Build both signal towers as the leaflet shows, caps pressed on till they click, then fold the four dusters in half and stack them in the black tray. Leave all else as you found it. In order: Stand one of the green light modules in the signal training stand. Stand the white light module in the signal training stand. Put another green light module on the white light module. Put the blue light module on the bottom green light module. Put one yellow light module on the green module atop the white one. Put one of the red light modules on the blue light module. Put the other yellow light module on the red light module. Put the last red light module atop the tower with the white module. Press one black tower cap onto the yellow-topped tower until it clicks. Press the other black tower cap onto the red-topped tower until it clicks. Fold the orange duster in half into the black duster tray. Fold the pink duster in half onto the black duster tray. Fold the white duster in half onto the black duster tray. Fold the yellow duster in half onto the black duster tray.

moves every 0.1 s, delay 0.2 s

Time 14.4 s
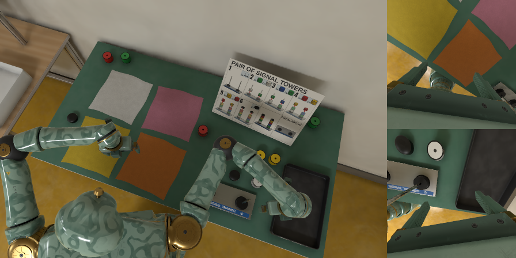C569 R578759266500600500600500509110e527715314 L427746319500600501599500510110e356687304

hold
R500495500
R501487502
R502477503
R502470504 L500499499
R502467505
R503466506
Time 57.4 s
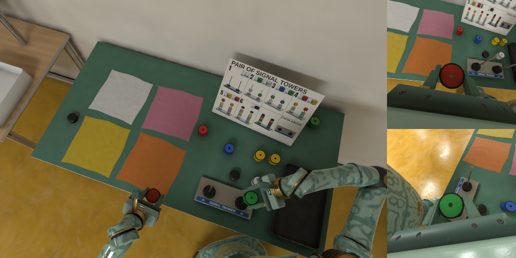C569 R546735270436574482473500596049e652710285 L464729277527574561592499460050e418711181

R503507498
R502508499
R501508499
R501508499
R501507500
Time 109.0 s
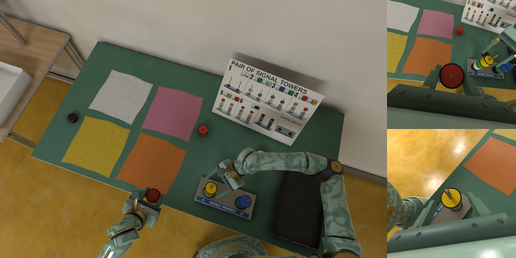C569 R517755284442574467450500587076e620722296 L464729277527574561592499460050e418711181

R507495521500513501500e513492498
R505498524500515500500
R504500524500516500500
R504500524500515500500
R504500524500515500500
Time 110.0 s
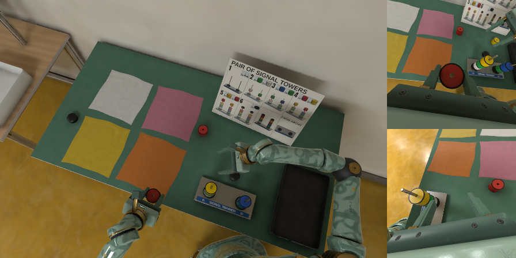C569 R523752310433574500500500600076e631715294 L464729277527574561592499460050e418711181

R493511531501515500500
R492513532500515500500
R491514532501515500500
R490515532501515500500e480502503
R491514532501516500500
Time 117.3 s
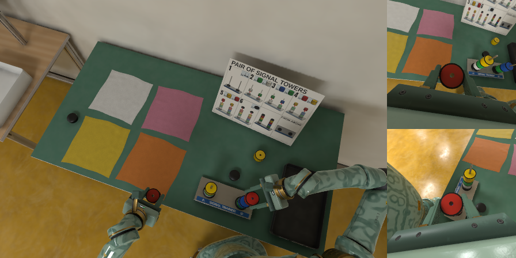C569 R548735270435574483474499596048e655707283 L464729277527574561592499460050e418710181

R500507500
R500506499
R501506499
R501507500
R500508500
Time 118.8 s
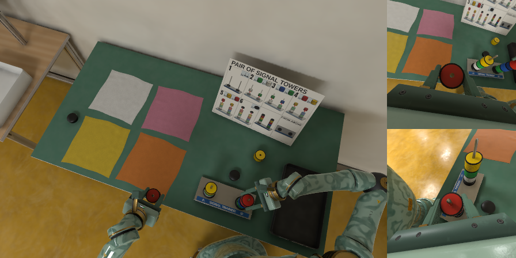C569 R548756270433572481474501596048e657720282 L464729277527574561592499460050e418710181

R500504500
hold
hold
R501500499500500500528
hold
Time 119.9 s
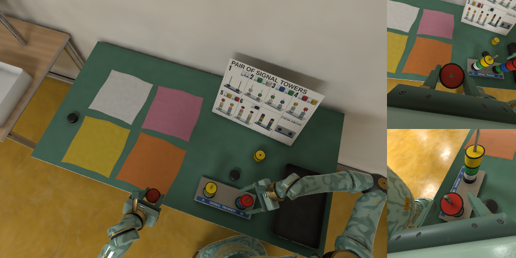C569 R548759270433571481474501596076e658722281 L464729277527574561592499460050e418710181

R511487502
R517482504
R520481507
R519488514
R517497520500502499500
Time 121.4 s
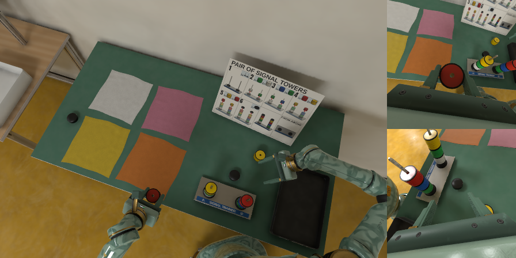C569 R569761302433573488484501599076e669720271 L464729277527574561592499460050e418710181

R512513528501504499500
R510514527501504499500
R506519524
R501525519500502500500
R497527515
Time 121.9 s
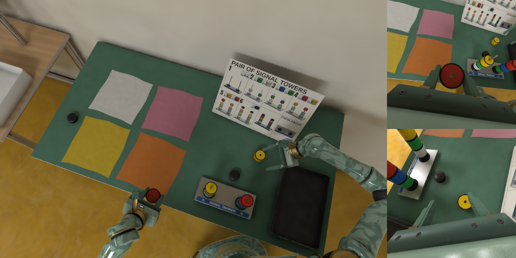C569 R576769318434574493490500600076e667722273 L464729277527574561592500460050e418711181

R495528512501501500497
R493527507
R491524503
R492518501
R494513499
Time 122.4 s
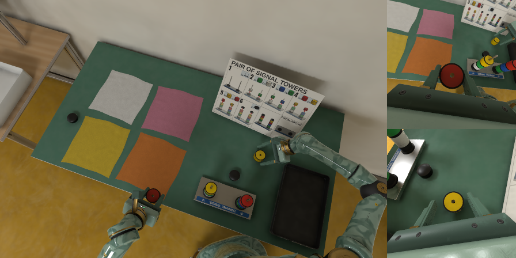C569 R573784324433574494491500600073e662729277 L464729277527574561592500460050e418711181

R497507499
hold
hold
R500499499500500500494
hold
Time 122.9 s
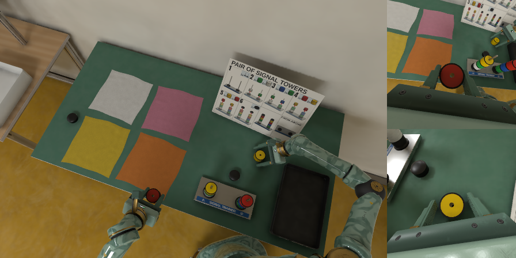C569 R571789324433574495492500600073e659732278 L464729277527574561592499460050e418711181

R500499500500500500494
hold
R500499500500500500494
hold
R500500499500500500494
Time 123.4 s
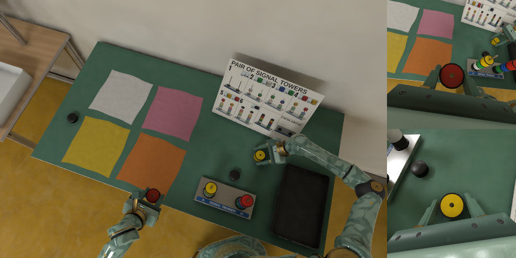C569 R571789325433574495492500600054e659732278 L464729277527574561592499460050e418711181

hold
R500500499500500500494
hold
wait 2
R500490498
R500478497e504487500
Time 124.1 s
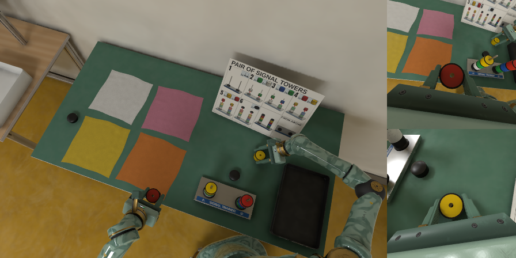C569 R571789325433574495492500600049e659732278 L464729277527574561592499460050e418711181

R499467497
R498460495
R496459490
R495461486500498500500
R493464480500496500500
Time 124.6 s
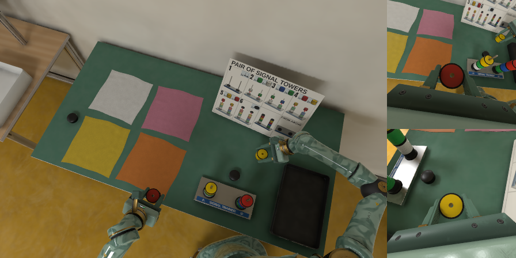C569 R570776323433574495492500600049e661726278 L464729277527574561592499460050e418711181

R491466476499495500500
R489467474499495500500
R489467473500495500500
R490467472500494500500e498484502
R490467472499494500500
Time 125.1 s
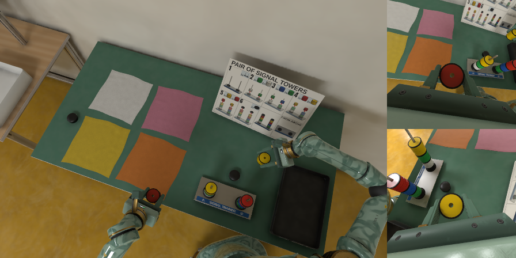C569 R566756312434575490486500599049e663718277 L464729277527574561592499460050e418711181

R489468472499495500500
R488471472500495500500
R486477470500496500500
R484484467500497500500
R483492465
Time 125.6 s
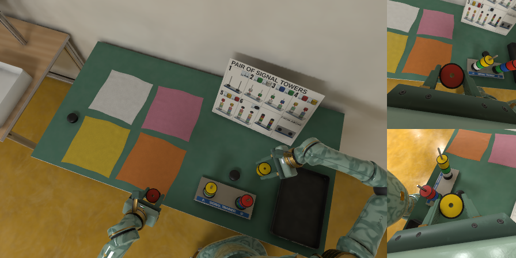C569 R560739297436575484476500597049e662711278 L464729277527574561592499460050e418711181

R481497464
R482500465
R484501470
R487501476e490492506
R492500483
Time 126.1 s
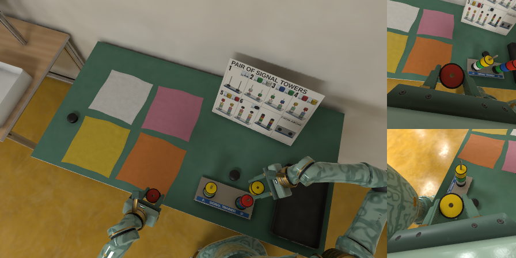C569 R551735278437575483474500597049e657707282 L464729277527574561592499460050e418711181

R496499491
hold
hold
hold
hold
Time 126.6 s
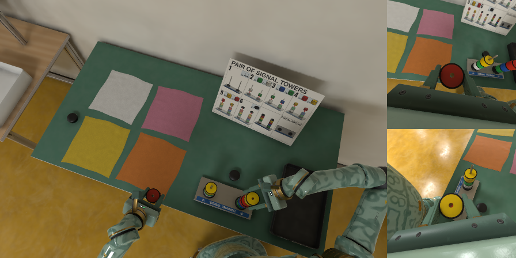C569 R547735270436575482474501596049e654704284 L464729277527574561592499460050e418711181

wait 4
R501503499
R501507500
R500509500
R500509500
R501508499
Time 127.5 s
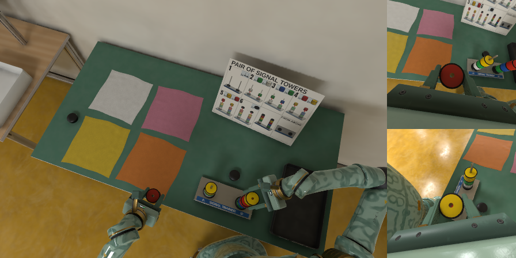C569 R547737270436575482474501596049e654705284 L464729277527574561592499460050e418711181

R501508499
R500509499
R500509500
R501511500
R501514500
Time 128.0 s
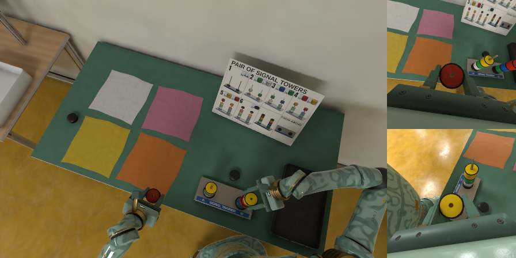C569 R547742270436575482474500596049e654708284 L464729277527574561592499460050e418710181

R500517499
R500519499
R501515500
R501508500
R500503499
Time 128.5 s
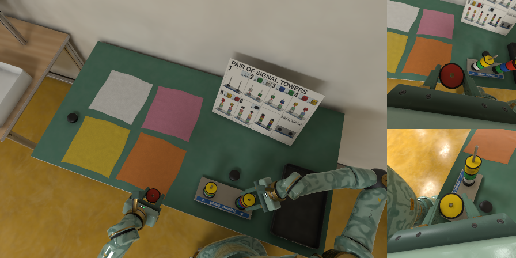C569 R547751270436575482473501596049e654713284 L464729277527574561592499460050e418711181

hold
hold
hold
R501500500500500500527
hold
R500500499
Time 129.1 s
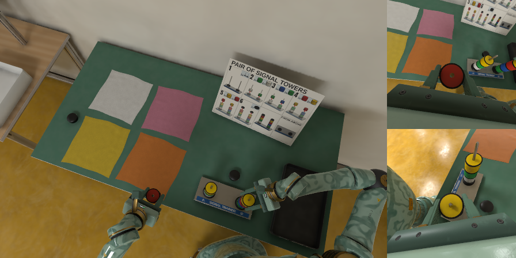C569 R547753270436575482474500596049e655715284 L464729277527574561592499460050e418711181

hold
hold
hold
R504495501 L509500501500501500500
R509489502 L518501502500502500500
R514484503 L527501503500503500500
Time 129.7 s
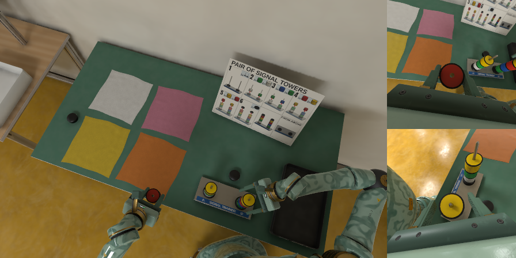C569 R547753270436575482474501596076e655715284 L464729277527574561592499460050e418711181

R516483505 L532502504500503500500
R517485508500500498500 L534502505501504500500
R517490512501500496500 L536502505501504500500
R516496516502500494500 L535502505500504500500
R516502519502500491500 L535502505500504500500
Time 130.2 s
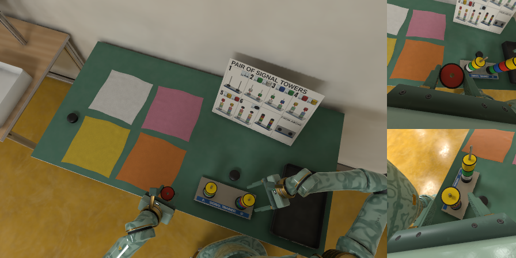C569 R554745273437576483474501597076e661711279 L479731279530574560589500455050e418710192

R516506521503500490500 L535502505500504500500
R516508523503500489500 L535502504501504500500
R516508523503500489500 L534502504501504499500
R516507523503500489500 L535502504500504499500e513494530
R515507520503500490500 L532501504500503500500
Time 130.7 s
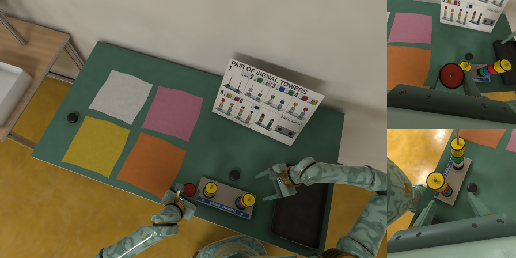C569 R563747284450585486474500596076e662709278 L498732282534574558586501449050e422709209

R513506518503500491500e496494503 L528501504501503500500
R510504514502500493500e497493502 L521501502501503500500
R507503510502500495500 L515501501500502500500
R504502505 L508499500
hold
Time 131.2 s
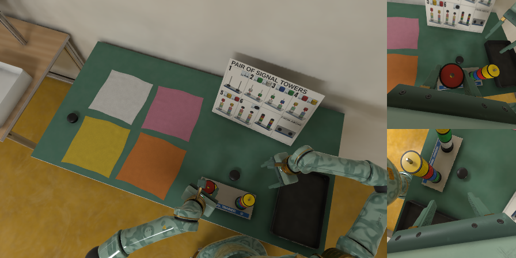C569 R571750295465593490473500596076e659706280 L515734285537574556583501444050e429707224

hold
hold
L500500500
L500500500
hold
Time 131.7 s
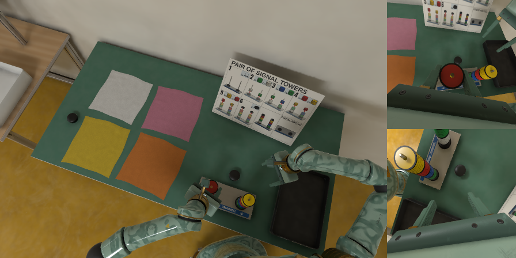C569 R571751296467594491473500596076e659706280 L517733285538574555582500443050e430706225

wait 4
L501501502
L502503504
L503504504
L503505503
L502505502
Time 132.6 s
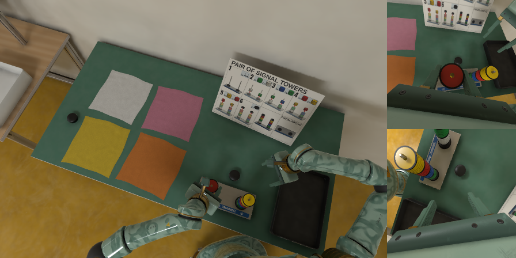C569 R571751296467594491473500596076e659706280 L517734286538574555582500443050e431707226

L501506501
L500507500
L500507499
L500507499
L500507499
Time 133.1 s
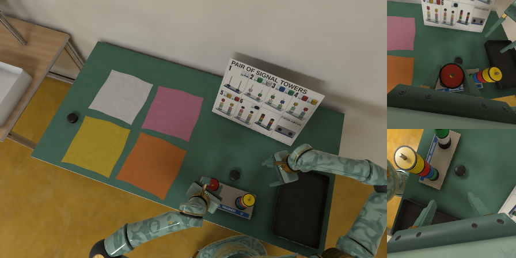C569 R571751296467594491473500596076e659706280 L518738288538574555582500443050e431709227

L500507499
L500507499
L500510500
L500514500
L500516499
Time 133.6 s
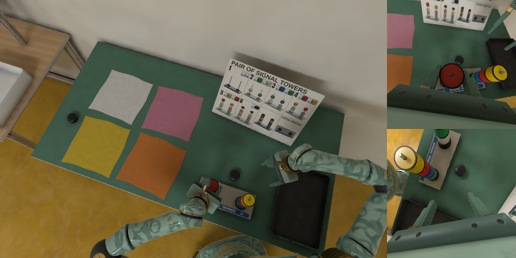C569 R571751296467594491473500596076e659706280 L518742288538574555582501443050e431712227

L500516499
L500513499
L501508499
L501503499
hold
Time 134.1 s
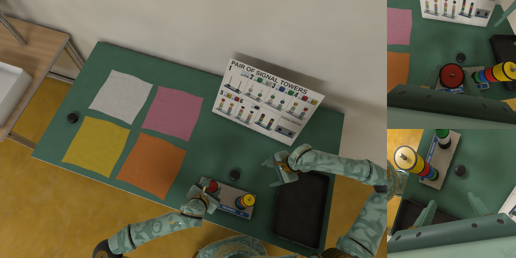C569 R571751296467594491473500596076e659706280 L518751288538574555582501443050e431717227

hold
hold
hold
L500500499
hold
hold
L500499499
hold
L500499499500500500527
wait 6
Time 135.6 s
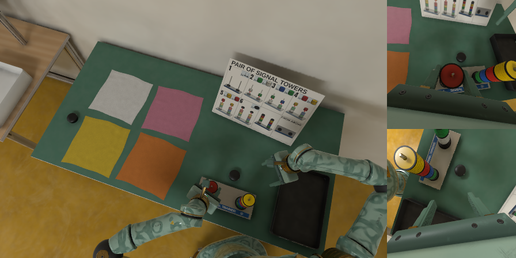C569 R571751296467594491473500596076e659706280 L518752288538574555582500443050e431718227

hold
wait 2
R496502500500500498500 L497495496
R492506501501500497500 L494489492500500500503
R488510503501500496500 L492484488
R485512503501500494500 L490482486
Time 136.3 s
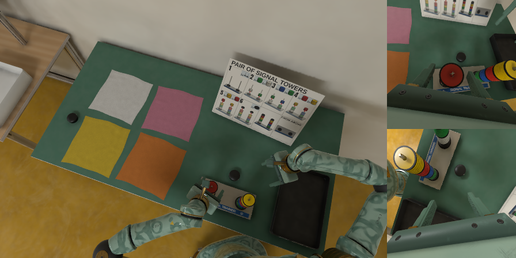C569 R571752296468594491473500596076e658706281 L517751287538574555582501443077e431718226

R484513503502500494500 L486484487499500501500
R484513504503500494500 L482486488498500501500
R484513504502500494500 L479490489495499503500
R484513503502501494500 L476493491493498504500
R485513503502500494500 L474495492493498504500
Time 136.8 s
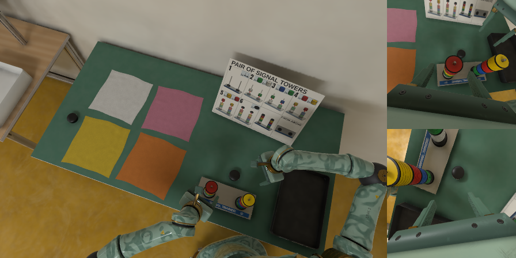C569 R563759298478597494473500596076e646705288 L510742280537575555582500443080e426712217

R485512503502500494500 L473496492492499505500
R484512504502500494500 L473496492492499505500
R484513504502500494500 L473496491493498505500
R485514503502500494500 L473496491493498505500
R486514502502500495497 L473496492492498504500
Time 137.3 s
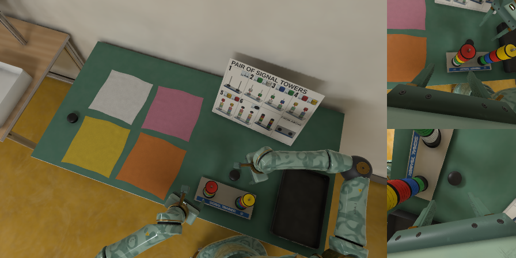C569 R554766300490599497473501596076e632705293 L496739275529585545584499446080e422707208

R489515502502500496500 L473496492492498504500
R491516502501500497500 L473496492493499505500
R493519501 L472495492493498505500
R495520500 L473495492492498505500
R497521500 L473496492492498505500
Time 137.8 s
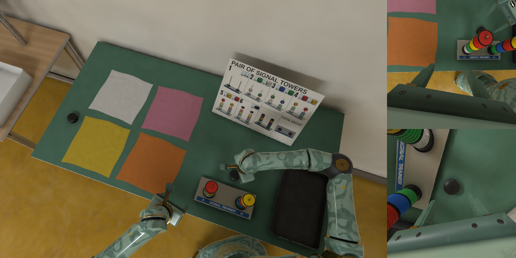C569 R547775302500600499473501596073e619708296 L480737270521592533586499448080e420705201

R497521500501500500497 L473496492493498505500
R497520499 L475496492493499505500
R497517499 L478496493494499504500
R499513500 L482497495495499504500
R500509500 L488498496497499503500
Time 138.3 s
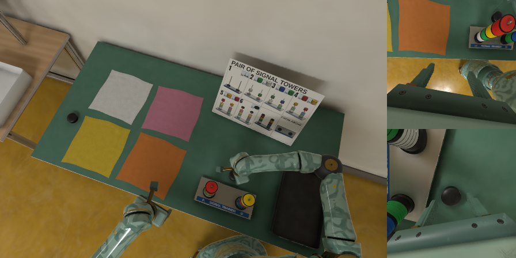C569 R544787302501600500473500596070e615715296 L466735266513597521587499451080e420703197

R500505499 L494498498498499501500
L498499499
hold
R500499500
R500499500500500500460
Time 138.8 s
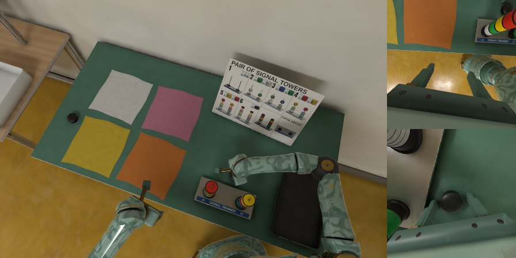C569 R544791301500600500473500596070e614718296 L460734264509598515588499453080e420702196

hold
hold
hold
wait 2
R500489499
R500477499
